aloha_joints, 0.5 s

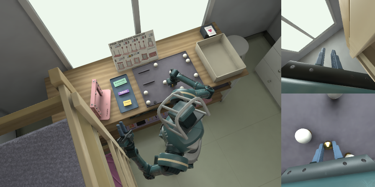R joints -46 28 44 117 47 -92 37, 146 -503 26, 0 0 -100, -84 -55 1, 28. L joints 22 9 -9 138 65 -25 115, 395 90 567, 44 -57 69, 24 82 53, 20. Torso joints 420. Base. Camera 124 388 1800, 15 -39 -91, -97 -23 -6
[0.377, 0.164, -0.158, 2.417, 1.134, -0.430, 2.003, 0.19, -0.796, 0.493, 0.774, 2.040, 0.823, -1.604, 0.648, 0.25, 0.420, 0.000, 0.000, 0.000]

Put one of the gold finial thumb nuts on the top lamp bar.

[0.376, 0.164, -0.159, 2.417, 1.134, -0.430, 2.003, 0.19, -0.852, 0.521, 0.919, 2.131, 0.931, -1.712, 0.661, 0.00, 0.420, 0.000, 0.000, 0.000]
